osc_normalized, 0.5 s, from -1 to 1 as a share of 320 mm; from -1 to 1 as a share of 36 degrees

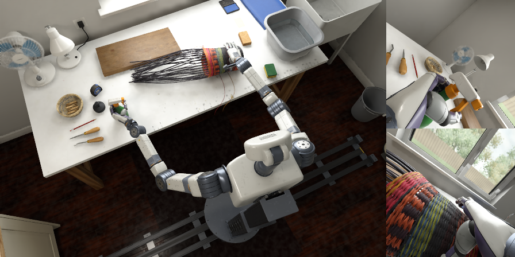R 851 -195 128, 42 5 -90, 91 -7 42, 96, tips 15 -36 106, 21 130 107, 4 130 108, -13 131 104, -31 125 83. L 734 544 160, 98 -19 0, -19 -98 5, 45, tips 15 -9 124, 21 -72 126, 4 -67 125, -12 -78 122, -27 -90 108. Base. Camera -149 372 1580, 38 -12 -92, -32 -95 0

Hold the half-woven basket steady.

[0.000, 0.000, 0.000, 0.000, 0.000, 0.000, -1.00, 0.002, 0.005, 0.005, 0.000, -0.036, 0.027, 0.000, -0.033, 0.026, 0.000, -0.023, 0.022, 0.007, -0.019, 0.020, 0.002, -0.086, 0.116, 0.022, 0.000, 0.084, 0.41, 0.004, -0.001, 0.000, 0.000, 0.000, 0.000, 0.000, -0.004, -0.002, 0.000, 0.004, 0.000, 0.000, 0.004, 0.002, 0.000, 0.000, 0.000]
